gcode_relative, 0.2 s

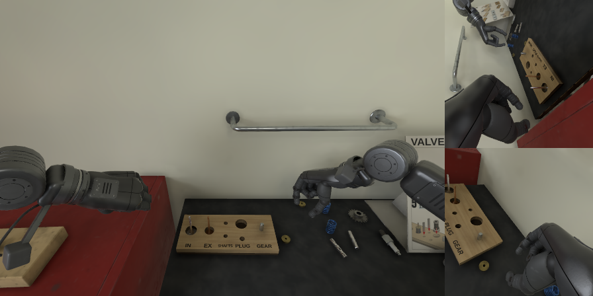R 585 -133 110, -9 18 -98, 78 62 4, 19, tips 15 23 124, 15 71 126, 7 43 74, -10 40 66, -21 39 59. L 470 263 167, 56 12 -82, -21 98 0, 9, tips 15 -30 124, 15 -64 126, 7 -44 74, -10 -40 66, -21 -39 60. Base. Head 9 20. Camera 163 15 503, 87 14 -48, 15 -99 -2

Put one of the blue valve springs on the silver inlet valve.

T1 G91 G1 X4.8 Y-32.3 Z-0.6 A2.4 B3.2 C-0.2 S20.6
T2 G91 G1 X0.1 Y-0.5 Z0.1 A0.0 B0.0 C0.0 S8.9
